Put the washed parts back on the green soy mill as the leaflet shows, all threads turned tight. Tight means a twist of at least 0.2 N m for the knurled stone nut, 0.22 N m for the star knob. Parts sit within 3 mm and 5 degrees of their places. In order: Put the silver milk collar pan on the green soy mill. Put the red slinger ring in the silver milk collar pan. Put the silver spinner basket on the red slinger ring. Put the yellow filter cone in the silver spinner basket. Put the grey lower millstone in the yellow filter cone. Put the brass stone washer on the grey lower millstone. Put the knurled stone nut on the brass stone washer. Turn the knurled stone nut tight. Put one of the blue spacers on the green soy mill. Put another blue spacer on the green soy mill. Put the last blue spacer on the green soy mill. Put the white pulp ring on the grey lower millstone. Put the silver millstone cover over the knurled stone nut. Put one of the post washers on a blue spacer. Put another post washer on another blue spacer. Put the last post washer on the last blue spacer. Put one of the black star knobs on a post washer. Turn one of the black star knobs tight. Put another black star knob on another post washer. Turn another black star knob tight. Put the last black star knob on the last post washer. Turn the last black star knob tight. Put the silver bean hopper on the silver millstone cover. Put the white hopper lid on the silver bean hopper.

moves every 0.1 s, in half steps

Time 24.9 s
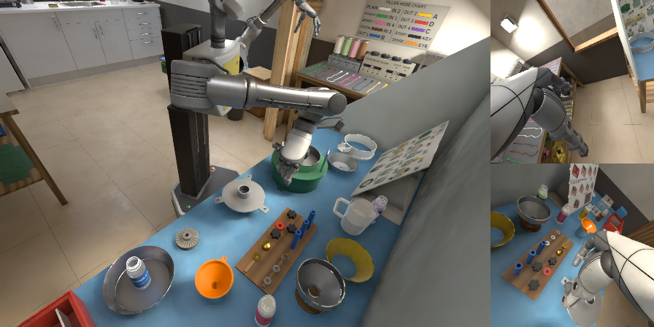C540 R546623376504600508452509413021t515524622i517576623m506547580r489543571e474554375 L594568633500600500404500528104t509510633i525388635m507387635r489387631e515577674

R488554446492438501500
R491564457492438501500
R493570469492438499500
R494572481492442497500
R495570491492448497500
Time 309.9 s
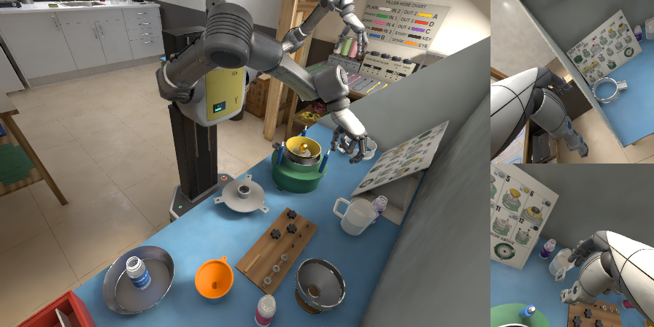C540 R592612397503600500558498419057t513514634i525587636m507587635r489543571e494532390 L628568547500600500426500567104t509510633i525388635m507387635r489387631e574577617

R524560426498546500500e555550510
R516578445498544498500e559558512
R507576469496538498500e553554516
R501562488498528500500e542544517
R498536500498516500500
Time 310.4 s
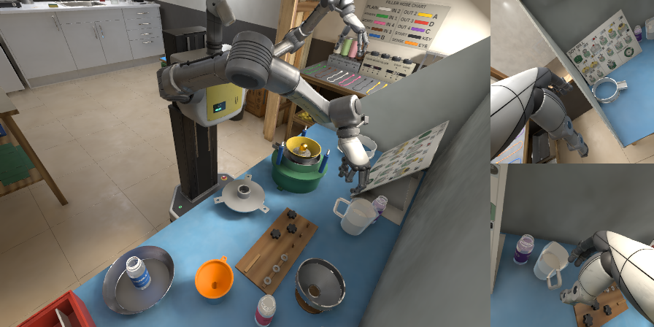C540 R596630384502600499525498403057t513514634i525587636m507587635r489543571e507544393 L628568547500600500426500567104t509510633i525388635m507387635r489387631e574578617

hold
R496500500
hold
B500501501
B497505508
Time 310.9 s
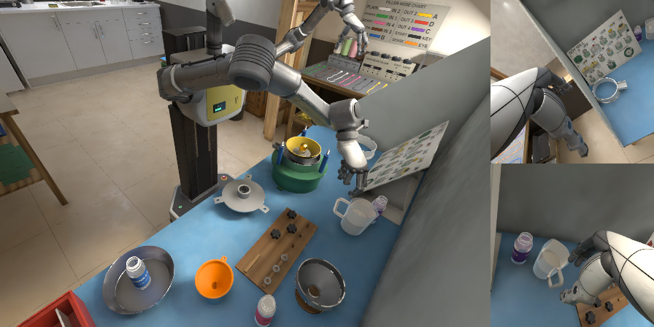C540 R596632384502600498522497403057t513514634i525587636m507587635r489543571e508545393 L628568547500600500426500567104t509510633i525388635m507387635r489387631e574578617

B491513522
B484523538
R499492512 B478531552
B474537562
B471540567
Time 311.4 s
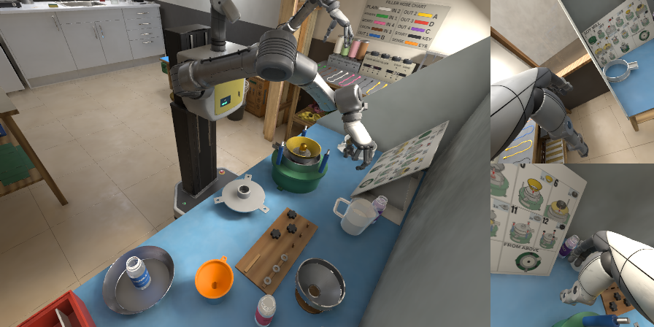C540 R615632423503600498537497407057t513514634i525587636m507587635r489543571e527545418 L621568589500600500416500554104t509510633i525388635m507387635r489387631e557578649

B470541569
B471539567
B474536561
B479529551
B485522538
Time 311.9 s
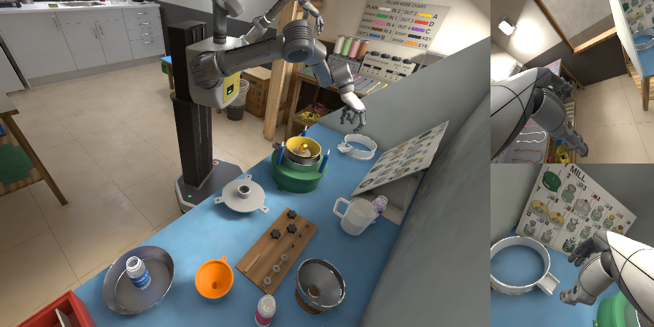C540 R632631486503600498558497419057t513514634i525587636m507587635r489543571e547545460 L599568649500600499406500533104t509510633i525388635m507387635r489387631e522577692

B491513522
hold
hold
hold
hold
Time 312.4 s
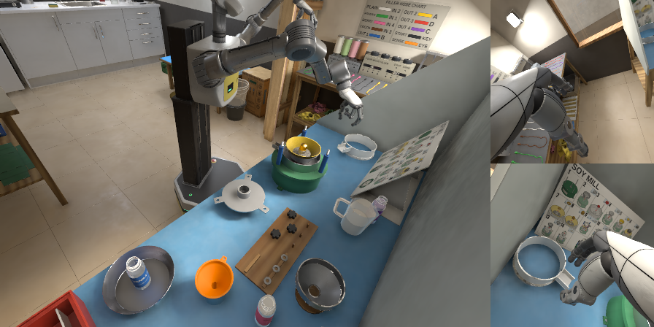C540 R634632495503600499561497421057t513514634i525587636m507587635r489543571e550545467 L594568656500600500404500530104t509510633i525388635m507387635r489387631e516577698

hold
hold
hold
hold
hold
